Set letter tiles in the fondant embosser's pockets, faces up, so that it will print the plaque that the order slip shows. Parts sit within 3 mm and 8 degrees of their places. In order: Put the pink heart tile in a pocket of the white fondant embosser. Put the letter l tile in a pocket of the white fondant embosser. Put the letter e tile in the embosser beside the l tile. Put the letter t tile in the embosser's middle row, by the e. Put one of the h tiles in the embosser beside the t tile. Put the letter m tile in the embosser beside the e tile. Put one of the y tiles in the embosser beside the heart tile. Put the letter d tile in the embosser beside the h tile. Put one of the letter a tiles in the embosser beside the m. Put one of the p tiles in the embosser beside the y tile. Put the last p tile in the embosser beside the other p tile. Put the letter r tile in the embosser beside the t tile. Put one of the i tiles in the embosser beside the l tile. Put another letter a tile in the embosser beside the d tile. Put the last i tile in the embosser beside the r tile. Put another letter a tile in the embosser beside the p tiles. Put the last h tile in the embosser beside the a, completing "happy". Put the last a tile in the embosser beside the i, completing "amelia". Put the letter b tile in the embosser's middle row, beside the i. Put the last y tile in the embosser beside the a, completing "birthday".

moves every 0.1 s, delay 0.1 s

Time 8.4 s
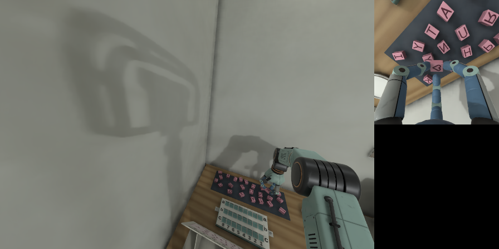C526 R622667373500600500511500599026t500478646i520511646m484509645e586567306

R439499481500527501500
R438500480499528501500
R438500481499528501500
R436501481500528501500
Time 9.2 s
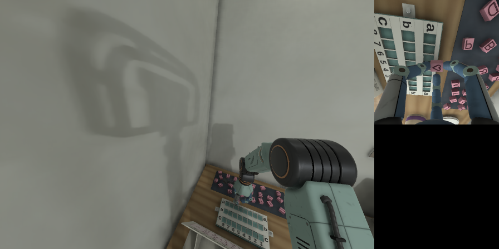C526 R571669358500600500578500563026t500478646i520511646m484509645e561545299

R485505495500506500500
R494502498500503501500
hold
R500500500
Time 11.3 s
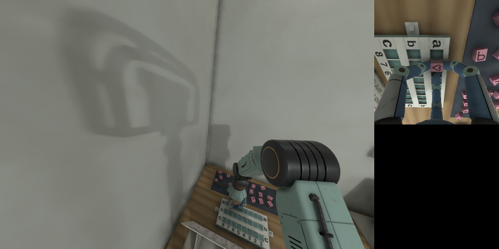C526 R566675356499600499583501556026t500478646i520511646m484509645e558548301

Rt500496500i504502500m496502500
hold
Rm496502500
hold
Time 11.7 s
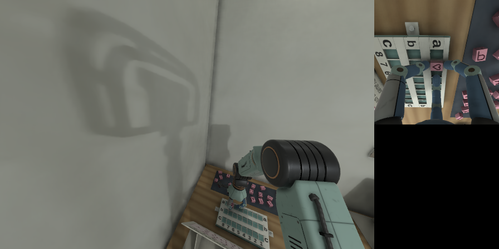C526 R566675356499600499583501556033t500474647i522513646m481510645e558548301

hold
hold
R500499499
R500497499
R500495500m499501501
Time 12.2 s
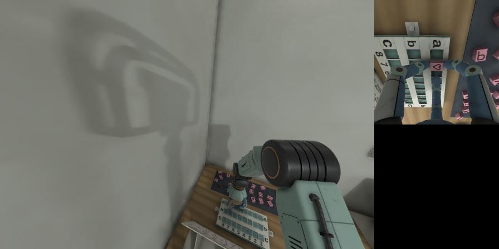C526 R566675356499600499583501556036t500473647i523513646m479512645e558547301

R500492500m498501501
R500489500m498502501
R503488502500499500500
R509490505500498500500t500499500
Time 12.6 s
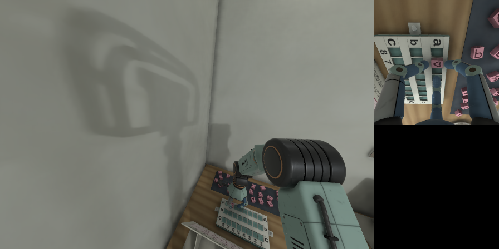C526 R566672356499600499583501556037t500473647i523514646m478513646e557545299

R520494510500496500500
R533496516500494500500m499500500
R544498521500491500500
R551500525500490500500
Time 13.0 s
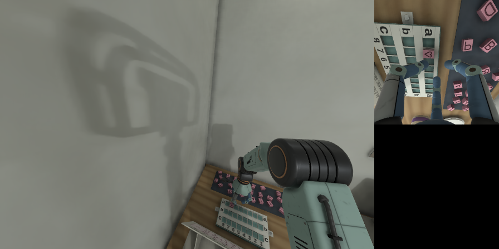C526 R574668360499600499579501561038t500473647i523513646m477513646e561546300

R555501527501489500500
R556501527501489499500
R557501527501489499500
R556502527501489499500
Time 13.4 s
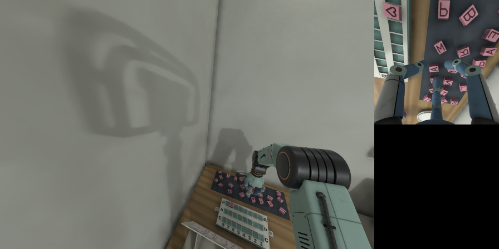C526 R597668371499600499568501573039t500473647i523513646m476513646e573557305

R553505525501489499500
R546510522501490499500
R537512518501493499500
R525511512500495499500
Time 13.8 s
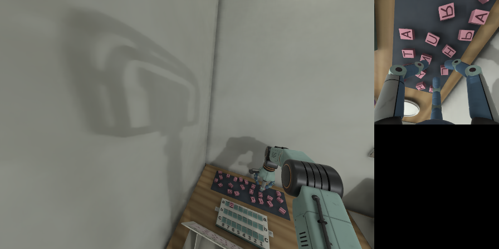C526 R620670382500600499556501583039t500473647i523513646m476513646e585574311

R513507507
R504503503501499500500
hold
hold
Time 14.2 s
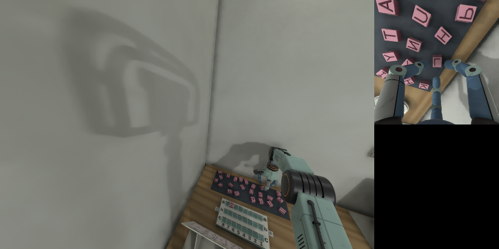C526 R627674385500600499552501586039t500473647i523513646m476513646e589585312

hold
R500504500t500502499i498499499m502499499
R501508500t500503499i496498499m503498499
R501510500t500501500i499499500m501500500
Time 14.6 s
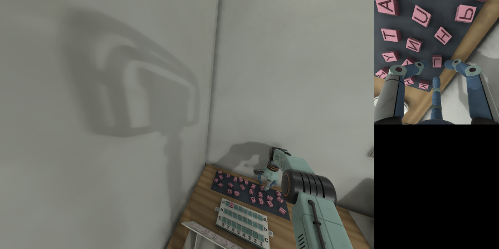C526 R627674385500600500552500586038t500473646i523513646m477513646e589585312

R500509500t500501500i498499500m502499500
R500505500t500502500i498499500m502499500
R500502500t500501500i499500500m501500500
Rt500502500i498499500m502499500
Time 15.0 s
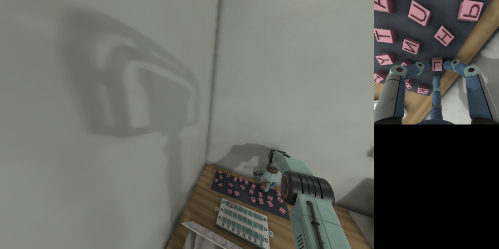C526 R627677385500600500552500586033t500475646i521512646m479512646e589587313

Rt500501500
Rt500503501i497498501m502498501
Rt500504501i497498501m503498501
Rt500504500i497498500
Ri497498499m503499499
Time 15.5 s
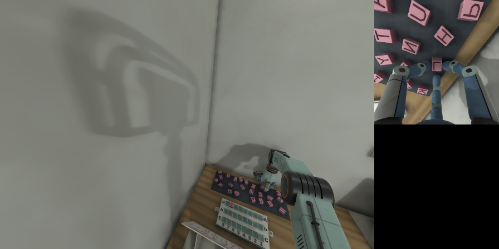C526 R627678385500600500552500586026t500478647i518510647m481511647e589587313

Rt500503499i496497498m504498498
hold
Rt500503499
hold
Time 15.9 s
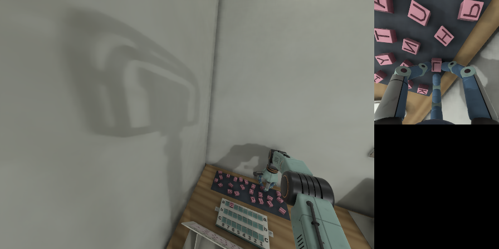C526 R627678385500600500552500586021t500480647i516510646m485509645e589587313

hold
R500497500
R500493500
R500488500
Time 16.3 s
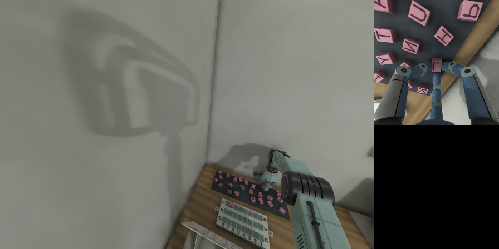C526 R627677385500600500552500586020t500481647i516510646m486508645e589587313

R499484499
R496481496500498500500
R490482492500495500500
R481486484500489500500
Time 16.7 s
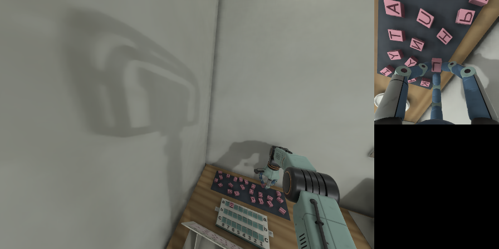C526 R626670384500600500550500587020t500481647i516510646m486508645e588581311

R471491475500484500500
R462496467499480500500
R455498461499476500500
R451499458499474500500
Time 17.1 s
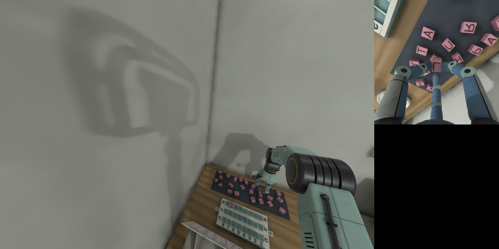C526 R612667373500600500526500596020t500481647i516510646m486508645e581563306

R451499457499474500500
R451500457499473501500
R451500458499474501500
R450501457499474501500
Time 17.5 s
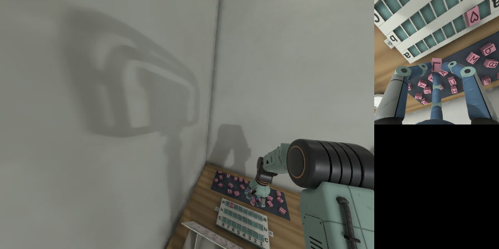C526 R591667354500600501487499599020t500481647i516510646m486508645e570546297

R452502459499475500500
R458505463499478500500i498496499
R465508470499482501500
R475508479499487501500
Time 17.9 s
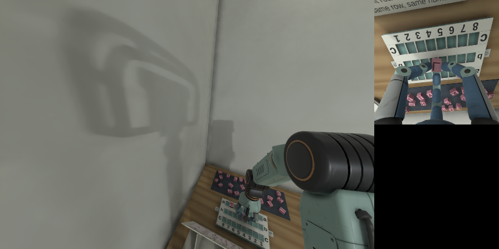C526 R572668338501600501453500588020t500481647i516509646m486508645e560536289

R485505488499492501500
R493503494
hold
hold
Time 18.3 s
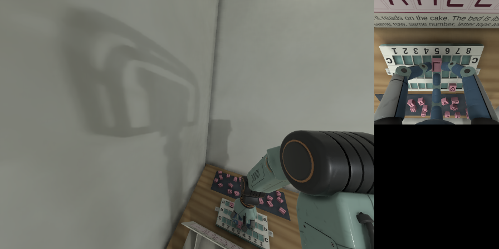C526 R566670333500600500445500583020t500481647i516509646m486508645e557535288

R501500500500500500500
hold
R500503501500498500500
R499506502500497500500
R499507502
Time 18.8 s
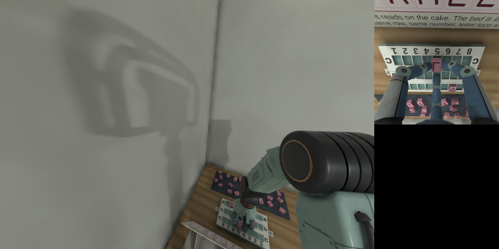C526 R566671333500600500443500582020t500481647i516509646m486508645e557535288

R499507501
R500506500
R500505500
R500504500
